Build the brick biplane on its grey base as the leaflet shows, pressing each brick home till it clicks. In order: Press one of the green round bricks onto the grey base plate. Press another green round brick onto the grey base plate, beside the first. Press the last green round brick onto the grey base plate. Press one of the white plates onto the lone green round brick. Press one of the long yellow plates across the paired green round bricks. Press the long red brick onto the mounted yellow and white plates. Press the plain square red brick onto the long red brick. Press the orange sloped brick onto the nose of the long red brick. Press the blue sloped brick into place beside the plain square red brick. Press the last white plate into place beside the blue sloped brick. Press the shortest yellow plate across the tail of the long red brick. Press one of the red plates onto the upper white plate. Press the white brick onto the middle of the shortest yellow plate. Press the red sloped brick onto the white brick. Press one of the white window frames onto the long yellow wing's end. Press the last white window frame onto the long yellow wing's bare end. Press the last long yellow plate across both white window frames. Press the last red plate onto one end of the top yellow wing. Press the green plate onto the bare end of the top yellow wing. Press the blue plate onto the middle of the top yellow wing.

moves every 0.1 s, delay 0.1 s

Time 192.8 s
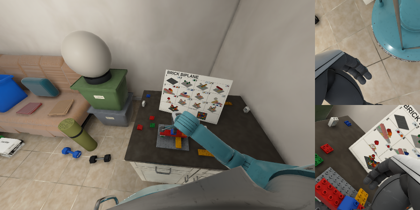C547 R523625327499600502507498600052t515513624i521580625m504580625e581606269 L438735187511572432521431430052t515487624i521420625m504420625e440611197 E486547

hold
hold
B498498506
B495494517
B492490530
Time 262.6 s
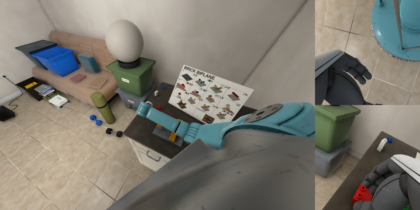C549 R477650366471595514544500590025t516527624i522567625m504567625e542605298 L457734169534572440544431442052t515487624i521420625m504420625e454611179 E466549

R502471498
R507459494500501500500t503534486i499477492m500487495e509498505
R513456489500501500500t503533486i500478492m500488495e514499504
R521458482t503533487e519501500
R529465476t503532487i498479492e525503494
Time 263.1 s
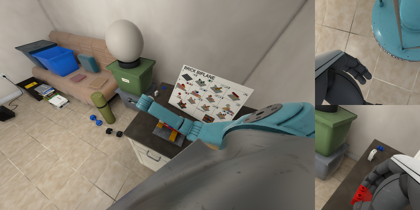C549 R482630361471595514544500590026t515527624i522567625m504567625e548605299 L457734169534572440544431442052t515487624i521420625m504420625e454611178 E466549

R535477470500501500500e532504487
R538489467e537504482
R540496466e541503478
R539501466e541501475
R531510473e536499476
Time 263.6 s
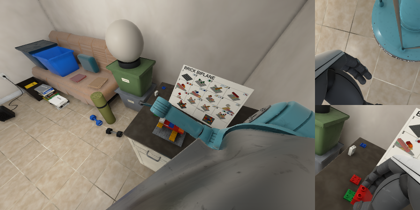C549 R502624345471594515545500589025t515527624i521567625m504567625e567606290 L457734169534572440544431442052t515487624i521420625m504420625e454611179 E466549

R522516482e527498480
R511513491e514498489
hold
hold
hold
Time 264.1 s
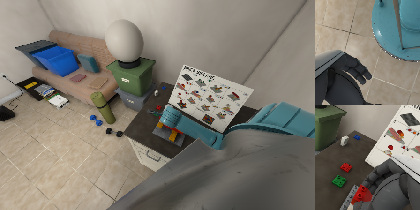C549 R507628340471595515545500589025t515527624i521567625m504567625e575605284 L457734169534572440544431442052t515487624i521420625m504420625e454611178 E466549

R500504500
R500507499
R500506499500499500500
hold
hold
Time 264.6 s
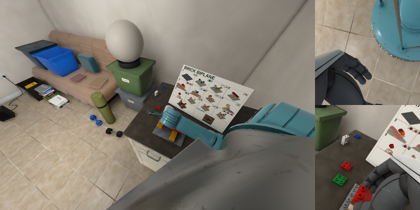C549 R507630340471594515545500590025t515527624i521567625m504567625e576605284 L457734169534572440544431442052t515487624i521420625m504420625e454611178 E466549

R500504500
R499507500
R499509500
R499510501
R498511501t503534486i500478492
R498513501499501500500t504536485i499477492m501488496
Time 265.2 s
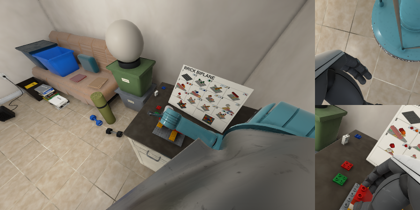C548 R507631340470594515545499590025t515526624i521566625m504567625e576605283 L456734169534572440544431442052t515487624i521420625m504420625e454611179 E466549

R498513501t504538483i499476491
Rm500487495
hold
hold
R499507500499500499500t502521494i500488496m501493498
R500502500500501500500t501500500i500500501m501500500
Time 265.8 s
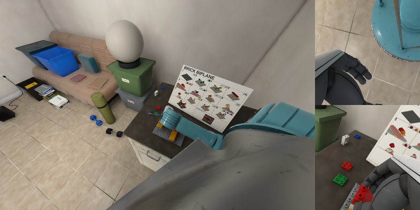C548 R507631341470594516545499589025t515526624i521566625m504566624e575606283 L456734169534573440544432442052t515487624i521420625m504420625e454611179 E466549

R500501500t500499500i500501500m501501500
R500500500t500499500i500501500m500501500
R499491500t500499500i500502500m500502500
R501483501500499499500t500498500i500502500m500503500e500497509
R511484507499494496500t500491500i500510500m500509500
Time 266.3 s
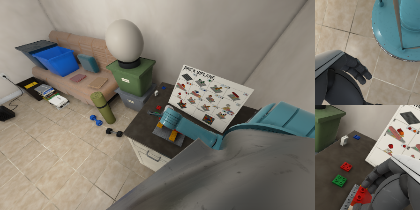C549 R507627340470594516546499589031t515523624i521569625m504570625e575605284 L457734169534572440544431442052t515487624i521420625m504420625e454611179 E466549

R521490513498488493500t500489500i500512500m500511500
R526494516498485491500t500491500i500509500
R526494517498484491500t500496500
R526494517498484491500
R526495516498484490500e531469516
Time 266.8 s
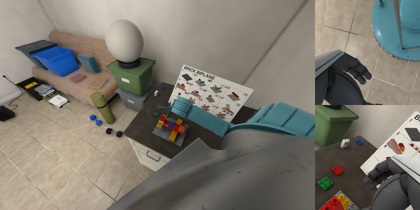C549 R519624347480598508524497597052t515513624i521580625m504580625e586597290 L457734169534572440544431442052t515487624i521420625m504420625e454611179 E466549

R526495516498484490500
R526495516498484491500
R526495516498485491500
R525495515498486491500
R516497510499491494500
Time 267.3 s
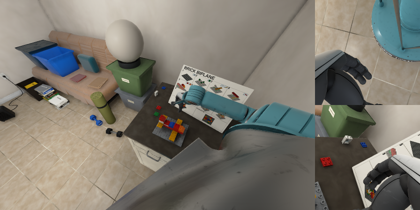C549 R533621355497600501495499600052t515513624i521580625m504580625e601581297 L457734169534572440544431442052t515487624i521420625m504420625e454611179 E466549

hold
hold
hold
hold
B501501499
B505503491
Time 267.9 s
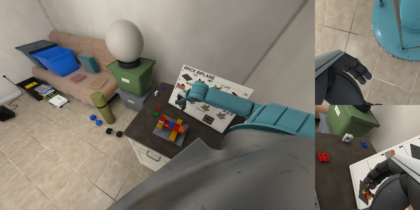C549 R536621357500600500490500599052t515513624i521580625m504580625e604576299 L456734169534572440544431442052t515487624i521420625m504420625e454611179 E466549

B511508476
B519514459
B527519446
B532522437
B533523433
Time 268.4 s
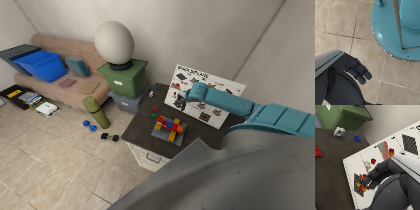C549 R536621357500600500490500599052t515513624i521580625m504580625e604576297 L456734169534573440544432442052t515487624i521420625m504420625e451611181 E465549

B532522434
B529520441
B524517451
B517512465
B509506482
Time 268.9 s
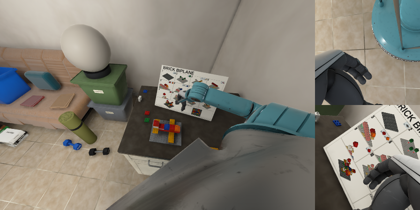C549 R536621357500600500490500599052t515513624i521580625m504580625e605576298 L457734169534572440544431442052t515487624i521420625m504420625e453611180 E466549

hold
hold
hold
hold
hold
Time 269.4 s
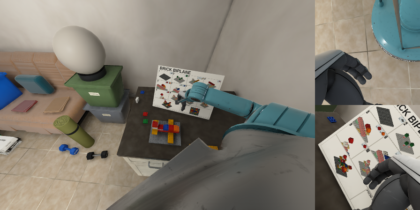C549 R536621357500600500490500599052t515513624i521580625m504580625e604576299 L456734169534572440544431442052t515487624i521420625m504420625e454611179 E465549

hold
hold
R500503500e497510496 L500503500e500503500
R500510500e492528490 L500510500e500510501
R500518500e489542486 L500518500e499518502
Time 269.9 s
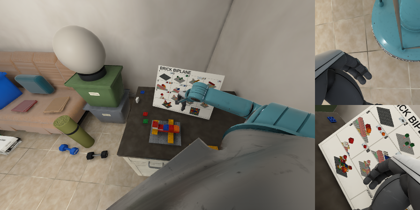C549 R536621357500600500490500599052t515513624i521580625m504580625e604577298 L457734169534572440544431442052t515487624i521420625m504420625e454611179 E466549

R500522500e487546486 L500522499e499522502
R500520500e486544487 L500520499e501521499
R500513500e485536488 L500514500e501515498
Re487524490 L500506500e501506499
hold
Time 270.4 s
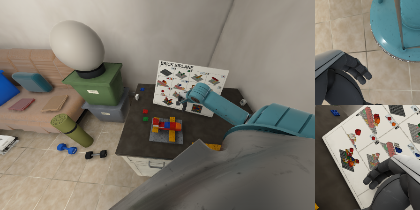C549 R537621355500600500490500599052t515513624i521580625m504580625e598589289 L458734167534572440544431442052t515487624i521420625m504420625e455611178 E466549

hold
hold
hold
hold
Rt500496501i499505501m500493498
Rt500488501i498514501m500476485
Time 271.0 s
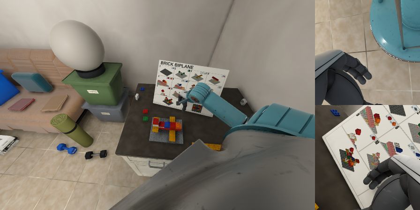C549 R537621355500600500490500599052t515513624i521580625m504580625e596591288 L458734167534572440544431442052t515487624i521420625m504420625e455611178 E466549

Rt500480500i496521500m501465466
Rt500479498i495520498m502472457
Rm502486465
hold
Rm500499493
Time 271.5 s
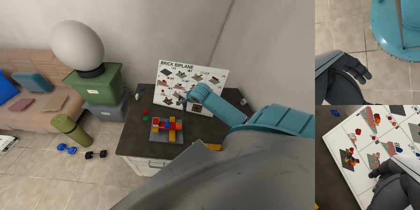C549 R537621355500600500490500599070t515490623i515604624m506544579e596591288 L458734167534572440544431442052t515487624i521420625m504420625e455611178 E466549

hold
Rt500504501i500498501
R509495495500500499500t500512501i500493501
R523488487500501498500t500515501i500488501
R537488481500502497500t500514496i500488499
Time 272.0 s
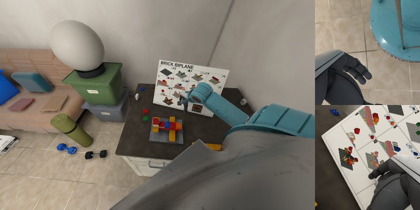C549 R540619354501600500490500599061t515495624i515599625m506543575e598590287 L458734167534572440544431442052t515487624i521420625m504420625e455611178 E466549

R545494478500502496500t500512490i500489493
R549499479500501495500t501513483i500488485
R550500480500501495500i501489484
R552500483500502496500i500494490
R553501486501502496500t500503496i501497495
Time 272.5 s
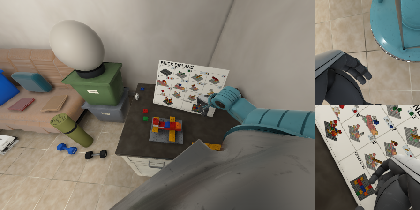C549 R567617343508600500493500600030t516515608i516578609m506543575e610582262 L458734167534572440544431442052t515487624i521420625m504420625e455611178 E466549

R554501491501502495500t500503499i500498499m500500499
R554500494500502495500t500501500i500501499e497496469
R554500498500502495500i500499500e490507477
R553501502500501496500e492506486
R553501506500501496500e498501496
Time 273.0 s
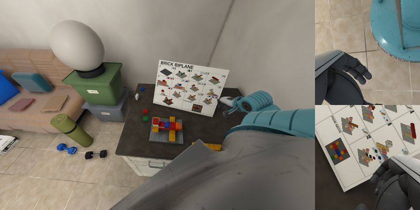C549 R593617340515599501496500600028t516517607i516577608m506543574e609580248 L458734167534572440544431442052t515487624i521420625m504420625e455611178 E466549

R553500510500502495500e499503504
R552500515500502495500e502502512
R550500520500502495500e507496518
R548500524500502495500
R547500527500502496500
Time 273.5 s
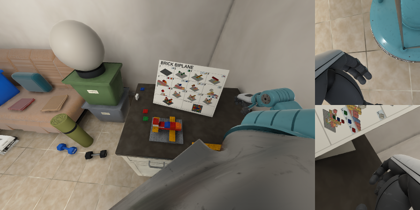C549 R623617349524597500499501600027t516517607i516576608m506543574e611579254 L457734167534572440544431442052t515487624i521420625m504420625e455611179 E466549

R545500530501502496500
R543500533501501495500
R541501536500501495500
R539503538500502495500
R535509539500502495500
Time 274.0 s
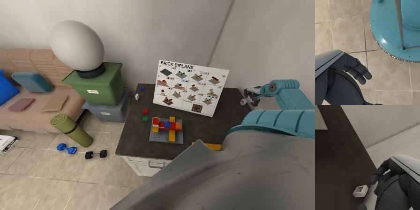C549 R646618366530595499502500600027t516517607i516576608m506543574e615573274 L457734167534572440544431442052t515487624i521420625m504420625e455611179 E466549

R531518538500501495500
R525527532501501495500
R517534522501501496500
R509527512500501497500
R503513505
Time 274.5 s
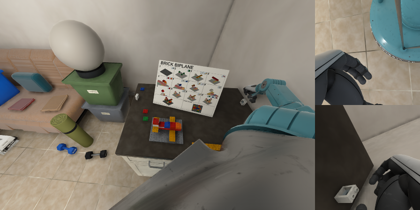C549 R658630380536593498504500600027t516517607i516576608m506543574e611570292 L458734167534572440544431442052t515487624i521420625m504420625e455611178 E466549

hold
hold
R500512500501501500500
R501522500501502499500
R500522500
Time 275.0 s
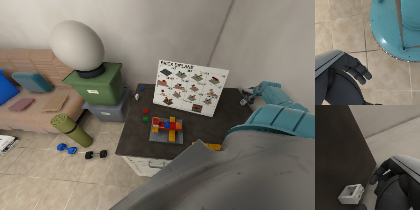C549 R658634380537593498505500600027t516517607i516576608m506543574e609571296 L458734167534572440544431442052t515487624i521420625m504420625e455611179 E466549

R500514501
R500507500
hold
Rm500500501
hold
Rt500503500i500497500
Rt501509500i501491500
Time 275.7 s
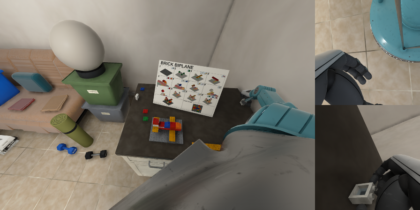C549 R659640380538593498506499600027t516517607i516576608m506543574e606573299 L458734167534572440544431442052t515487624i521420625m504420625e455611179 E466549

Rt501512500i501488500
Ri501495500
Rt500505500i500500499
Rt500497498i501496497m500500499
Rt500501497i502490495m500500497
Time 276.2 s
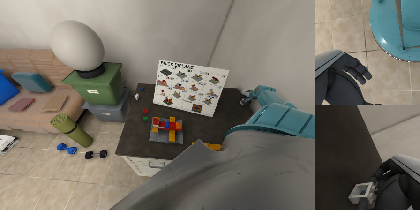C549 R659640380538593498506499600016t517526607i517570608m506543574e606573299 L458734167534572440544431442052t515487624i521420625m504420625e455611179 E466549

Rt500505497i502486495
R500498500i501490496m500500497
R500490500500498500500t501511496i502488496m500500497
R498481499500496500500m500500497
R491473491500492501500m500500497
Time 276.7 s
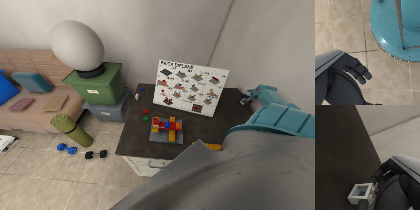C549 R658636380538593499503499600016t517525607i517567608m506543569e608572296 L457734167534572440544431442052t515487624i521420625m504420625e455611178 E466549

R483469482500489501500i502487495m500500497
R473473473500486500500
R465482467500485500500m500500497
R460491465499485500500
R458497465499485500500m500500497
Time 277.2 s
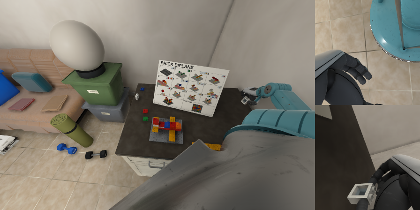C549 R643624367537593508479500598016t518525607i517567608m506543565e615573271 L458734167534572440544431442052t515487624i521420625m504420625e455611179 E466549

R456501467500485501500
R455502468500485501500e492511462
R453501470500484501500m500501499e490511466
R452501472499484501500e487514470
R451502475499485501500e485515475
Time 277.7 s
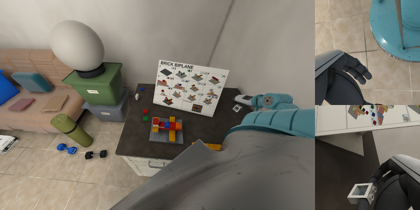C549 R620624351533593518453500588016t518525607i517567608m506544563e611578251 L458734167534572440544431442052t515487624i521420625m504420625e455611178 E466549

R450501477500485501500e487510478
R449501480500484501500
R448502482499484501500
R447501484499485501500
R447501486500485500500
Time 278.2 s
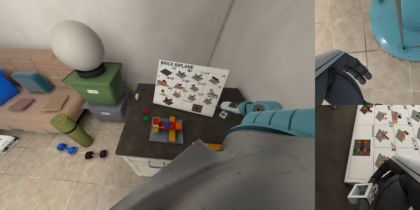C549 R593624341527593526431500572016t518525607i517567608m506544563e607580242 L457734167534572440544431442052t515487624i521420625m504420625e455611178 E466549

R447501489500484501500
R447500492500484501500
R447500495500485501500
R447500496500485500500e497511518
R447500499499485500500
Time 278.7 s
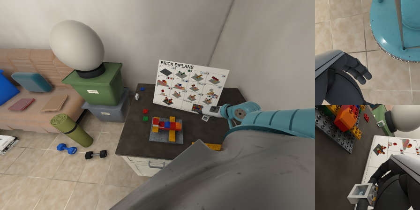C549 R564624337519593533413500550016t518525607i517567608m506544563e606583246 L458734167534572440544431442052t515487624i521420625m504420625e455611178 E466549

R447500501499485501500
R447500503500484501500e500508539
R447500505500484500500e498507544
R447500507500485500500e493509548
R449501509500486501500e488510547
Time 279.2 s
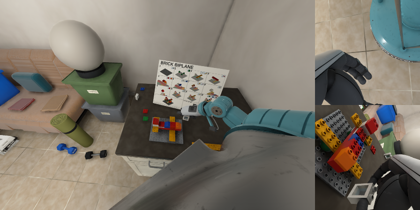C549 R536624339510593536403501524016t518525607i517567608m506544563e604589267 L457734167534572440544431442052t515487624i521420625m504420625e455611178 E466549

R460509508500487501500e487509536
R474515505500490500500e488507522
R487512502
R495504501500498501500
hold
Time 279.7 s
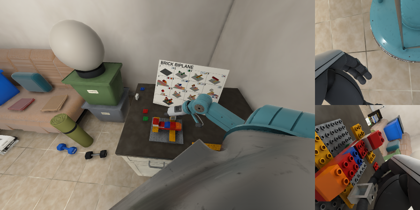C549 R523629341504593537400501510016t518525607i517567608m506544563e599592278 L458734167534572440544431442052t515487624i521420625m504420625e455611178 E466549

hold
R500502500502499501500t499510496i503487494m500501500
R499503499505498501500
R499505499
R500506499
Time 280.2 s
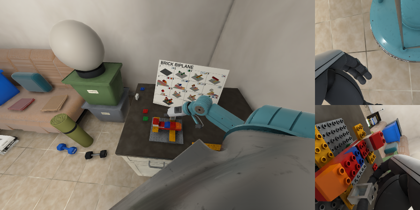C549 R523629341502591541400499508016t517525607i519567609m506545563e600592277 L458734167534572440544431442052t515487624i521420625m504420625e455611178 E466549

hold
R500503500
hold
hold
R500500500500503500500
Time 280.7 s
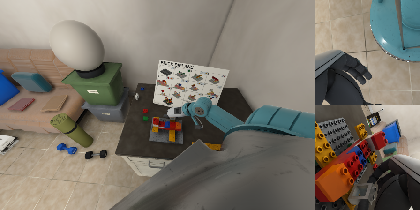C549 R522630341502591542400499508016t516525607i519567608m506545563e600592276 L457734167534572440544431442052t515487624i521420625m504420625e455611178 E466549

R500499500500505500500
R500500500500504500500
R500502500
R500503500
hold
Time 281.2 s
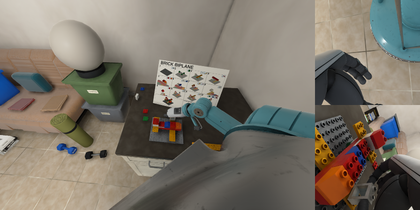C549 R523630341504591542401498513016t516525607i519567609m506545563e598594274 L458734167534572440544431442052t515487624i521420625m504420625e455611178 E466549

Rt502509496
hold
hold
R500503500
R501505500
R501505500
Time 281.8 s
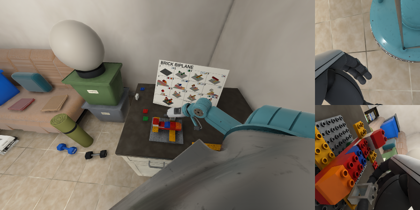C549 R523631341504591542401498513016t517525607i519567608m506545563e598594274 L458734167534572440544431442052t515487624i521420625m504420625e455611178 E466549

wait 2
R500501500500500500500t501505498i500493497
R501500500t500499500i500499500
Ri500501500
R500498500t500498500i501502500
R500488500t499497500i500502500
R499478500t500497500i500503500
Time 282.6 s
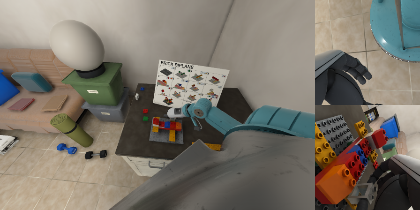C549 R523630341504591542401498513019t517523607i519569609m506545563e599593274 L458734167534572440544431442052t515487624i521420625m504420625e455611178 E466549

R493484501499500495500t498493500i498508499m500499504
R486496502498500489500t499496500m500500506
R483502502498500485500i498505499m500500506
R484503502498500486500m500500506
R490504501499500491500m500499505
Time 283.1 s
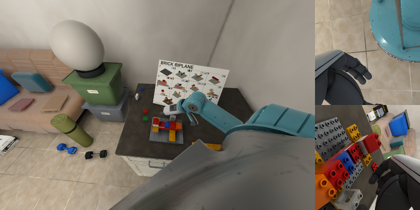C549 R519626342516590540401512512028t516517607i517576608m506545568e593595285 L458734167534572440544431442052t515487624i521420625m504420625e455611178 E466549

R496506500m500499504
R500507500m500499503
R501507500
R501507501m500500501
R501508501t501500500
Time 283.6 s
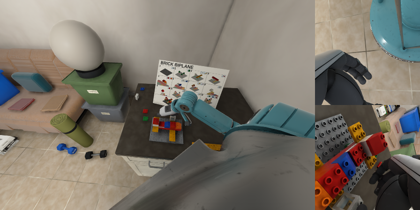C549 R516628342523589539403520513028t515517607i516576608m506543574e589596289 L457734167534572440544431442052t515487624i521420625m504420625e455611178 E466549

R501509502
R501508502t503500500 L500500501
hold
hold
R501503501500500501500t503500500
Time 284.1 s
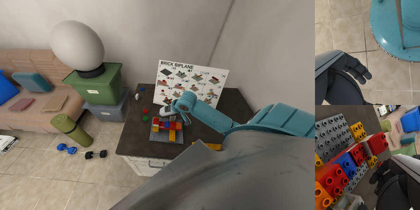C548 R516628342524589539403521513028t515517606i516576608m506543574e589597290 L458734168534573440544431442052t515487624i521420625m504420625e455611178 E466549

R501498500
R501491500t503500500e500500499
R499485500500501501500
R493482505498507502500t499500500
R487482513496514503500
